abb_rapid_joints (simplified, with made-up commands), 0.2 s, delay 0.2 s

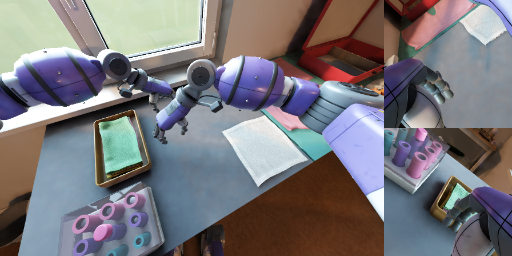R joints 104 24 -81 100 99 -66 -46, 413 63 117, 1 1 -100, -43 90 0, 52, tips 15 13 124, 24 80 125, 6 81 125, -10 40 66. L joints 109 47 -85 96 93 -51 -21, 549 108 114, 0 1 -100, -42 91 1, 51, tips 15 -14 124, 24 -80 125, 6 -80 125, -10 -40 66. Torso joints 346. Base. Head 0 55. Camera 181 0 495, 57 0 -82, 0 -100 0
T_ROB_R: MoveAbsJ [103.9,24.5,-81.4,100.1,99.5,-66.0,-46.3], v10, fine, tool0;
T_ROB_R: g_MoveTo 52.2;
T_ROB_R: Set_thumb [15.0,13.2,124.0];
T_ROB_R: Set_index [23.7,80.3,124.9];
T_ROB_R: Set_middle [6.5,80.6,125.4];
T_ROB_R: Set_ring [-9.9,40.1,66.2];
T_ROB_L: MoveAbsJ [108.5,47.5,-85.4,95.8,93.0,-50.8,-21.5], v10, fine, tool0;
T_ROB_L: g_MoveTo 50.8;
T_ROB_L: Set_thumb [14.9,-14.1,124.5];
T_ROB_L: Set_index [23.5,-79.9,125.3];
T_ROB_L: Set_middle [6.3,-80.0,125.3];
T_ROB_L: Set_ring [-9.8,-40.0,65.6];
Set_torso [346.4];
Set_base [0.0,0.0,0.0];
Set_head [-0.1,55.0];

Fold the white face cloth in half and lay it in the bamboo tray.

T_ROB_R: MoveAbsJ [101.7,39.0,-80.1,107.1,102.9,-67.6,-53.6], v300, fine, tool0;
T_ROB_R: g_MoveTo 52.3;
T_ROB_R: Set_index [23.7,80.5,124.9];
T_ROB_R: Set_middle [6.4,80.7,125.3];
T_ROB_R: Set_ring [-9.9,40.1,66.3];
T_ROB_L: MoveAbsJ [109.4,36.6,-88.4,95.1,84.9,-48.2,-8.8], v300, fine, tool0;
T_ROB_L: g_MoveTo 50.6;
T_ROB_L: Set_thumb [14.9,-13.7,124.5];
T_ROB_L: Set_index [23.5,-80.0,125.3];
T_ROB_L: Set_middle [6.3,-80.1,125.2];
T_ROB_L: Set_ring [-9.9,-40.2,65.1];
Set_torso [345.5];
Set_base [-0.1,0.2,0.0];
Set_head [-0.3,55.0];
